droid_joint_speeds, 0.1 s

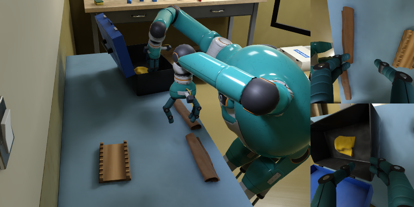R joints 135 90 -83 129 99 -114 -32, 408 -334 156, 7 -46 -89, -10 88 -46, 33, tips 0 -26 146, 12 24 147, -12 24 147. L joints 149 80 -91 123 -59 89 72, 397 170 170, 0 0 -100, 100 -1 0, 57, tips 0 38 146, 12 -37 147, -12 -36 147. Torso joints 336. Base. Camera 688 1075 788, -18 -84 -51, -98 21 0

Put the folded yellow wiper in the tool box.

[-0.02, 0.08, 0.01, -0.01, 0.01, 0.04, 0.17, 0.73, 0.000, 0.000, 0.000, 0.000, 0.000, 0.000, 0.000, 0.000, 0.000, 0.00, 0.00, 0.00, 0.00, 0.00, 0.00, 0.00, 0.54, 0.000, 0.000, 0.000, 0.000, 0.000, 0.000, 0.000, 0.000, 0.000, 0.000, 0.000, 0.000, 0.00]
